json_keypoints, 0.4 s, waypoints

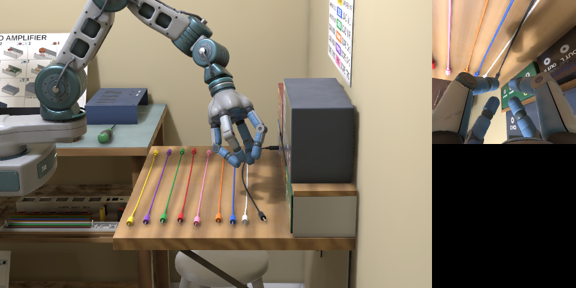R 674 -136 108, 31 -52 -80, 87 -18 45, 29, tips 0 -24 158, 24 0 157, 0 24 158, -24 0 158. Base. Camera 670 -1697 604, -4 96 -29, 100 3 -2
{"arm": {"points": [637.2, -74.0, 203.3, 652.4, -131.9, 96.4, 695.3, -140.9, 118.7], "thumb": [0.0, -24.0, 157.6], "index": [24.1, 0.0, 157.5], "middle": [0.0, 24.2, 157.7], "ring": [-24.1, 0.0, 157.7]}, "base": [0.0, 0.0, 0.000]}

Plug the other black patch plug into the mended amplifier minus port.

{"arm": {"points": [686.5, -157.5, 178.9, 685.6, -217.0, 71.9, 723.1, -238.4, 94.6], "thumb": [0.0, -24.6, 157.8], "index": [23.9, 0.0, 157.5], "middle": [0.0, 24.7, 158.0], "ring": [-24.5, 0.0, 157.8]}, "base": [0.2, 0.0, -0.001]}
